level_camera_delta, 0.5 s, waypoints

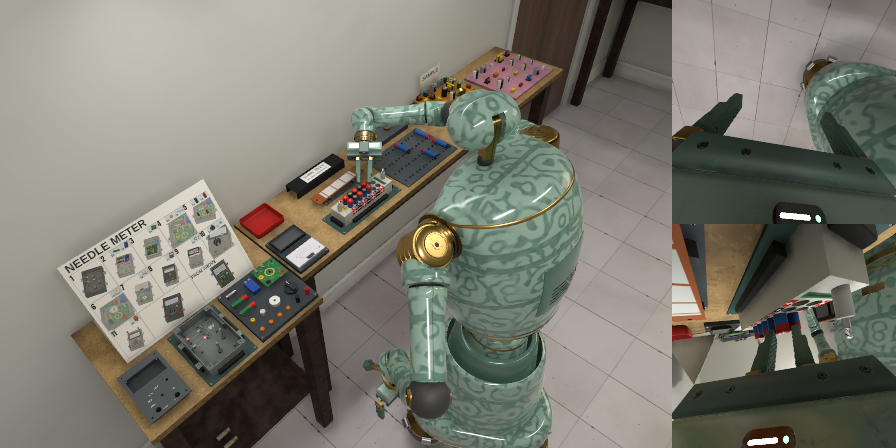R 11 1103 1265, -7 49 -87, 100 0 -8, 22. L 69 1486 714, 0 100 0, 70 0 71, 110. Base. Camera 1983, -5 71 70, 100 7 0

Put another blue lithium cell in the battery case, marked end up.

R529457534530487510500
